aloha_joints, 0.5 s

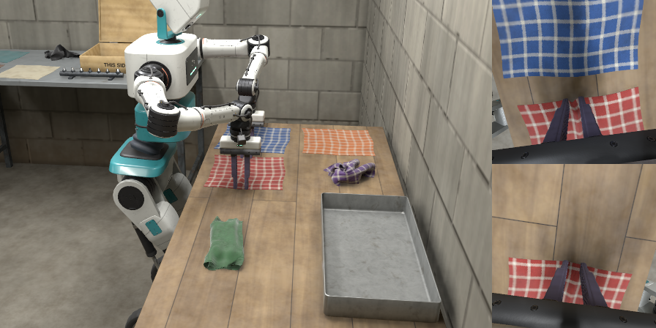R joints 84 71 -95 125 82 -82 -36, 357 -293 14, 0 0 -100, -100 -2 0, 26. L joints 94 6 -105 103 90 -75 8, 345 -37 14, 0 0 -100, 100 1 0, 21. Torso joints 328. Base. Camera 582 -2033 876, -11 91 -41, 99 12 0
[1.636, 0.105, -1.824, 1.803, 1.579, -1.313, 0.132, 0.16, 1.457, 1.231, -1.661, 2.182, 1.425, -1.426, -0.626, 0.20, 0.328, 0.000, 0.000, 0.000]

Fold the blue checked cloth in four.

[1.634, 0.102, -1.827, 1.799, 1.577, -1.313, 0.132, 0.12, 1.454, 1.232, -1.663, 2.181, 1.422, -1.422, -0.628, 0.14, 0.327, 0.000, 0.000, 0.000]
